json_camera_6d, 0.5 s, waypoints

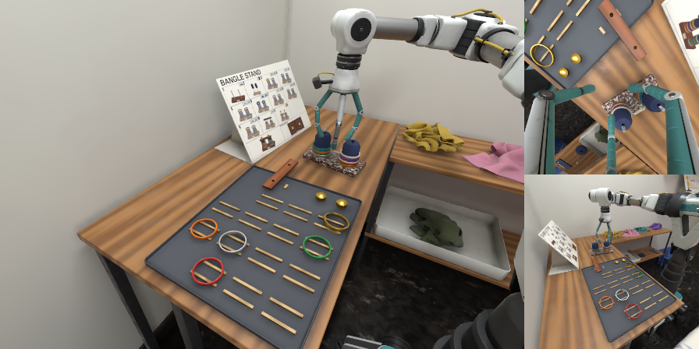R 215 -106 779, -1 83 56, 24 -55 80, 73, tips 0 -43 199, 37 22 199, -37 21 199. Camera 485, 1 -83 -56
{"arm": {"position": [0.215, -0.106, 0.779], "rotation": [-0.972, -0.142, 0.189, 0.236, -0.546, 0.803], "gripper": 0.073, "thumb": [0.000, -0.043, 0.199], "index": [0.037, 0.022, 0.199], "middle": [-0.037, 0.021, 0.199]}}

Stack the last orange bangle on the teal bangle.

{"arm": {"position": [0.038, -0.023, 0.685], "rotation": [-0.861, -0.296, 0.413, 0.508, -0.478, 0.717], "gripper": 0.073, "thumb": [0.000, -0.042, 0.199], "index": [0.037, 0.021, 0.199], "middle": [-0.038, 0.021, 0.199]}}
